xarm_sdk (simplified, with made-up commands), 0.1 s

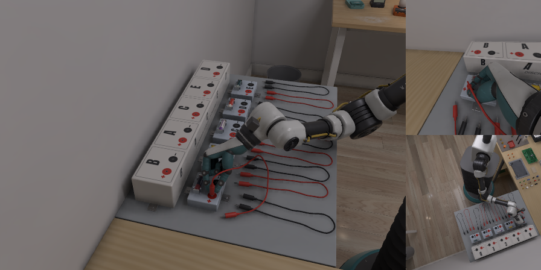R 607 -407 872, 52 43 -74, 61 -79 -2, 0, tips 16 36 124, 16 57 126, 6 46 62, -11 43 56, -22 42 51. Base. Camera 985 138 1576, -42 -66 -63, -83 55 -2
arm.set_servo_cartesian([607.4, -407.2, 872.3, -178.1, -42.0, 36.7])
arm.set_gripper_position(2)
arm.move_thumb(15.6, 35.8, 124.4)
arm.move_index(16.1, 56.5, 125.7)
arm.move_middle(6.4, 45.5, 62.4)
arm.move_ring(-10.5, 42.8, 56.1)
arm.move_little(-22.1, 42.1, 51.0)
base.move(0.0, 0.0, 0.0)

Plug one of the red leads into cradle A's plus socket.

arm.set_servo_cartesian([607.1, -405.5, 870.3, -178.0, -42.0, 26.8])
arm.set_gripper_position(0)
arm.move_thumb(17.8, 61.1, 113.7)
arm.move_index(20.9, 31.5, 113.6)
arm.move_middle(6.4, 45.5, 62.3)
arm.move_ring(-10.7, 43.0, 56.0)
arm.move_little(-21.7, 42.1, 51.0)
